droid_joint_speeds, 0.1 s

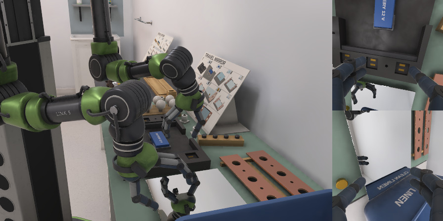R joints 4 -9 114 0 -105 -37, 476 -192 110, 54 35 -77, 64 42 64, 81, tips 0 -50 146, 12 49 147, -12 49 147. L joints -25 -3 110 -27 -94 -127, 424 99 109, -18 -4 -98, 81 57 -17, 78, tips 0 48 146, 12 -47 147, -12 -47 147. Torso joints 687. Base. Camera 615 -682 505, -28 89 -37, 95 31 3

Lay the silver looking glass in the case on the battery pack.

[0.05, 0.02, -0.08, 0.00, 0.05, -0.99, 0.51, 0.000, 0.040, 0.000, 0.000, -0.039, 0.000, 0.000, -0.039, 0.000, -0.05, 0.69, -0.89, 0.21, 0.09, 0.19, 0.38, 0.000, 0.000, 0.000, 0.000, 0.000, 0.000, 0.000, 0.000, 0.000, 0.000, 0.000, 0.000, 0.00]
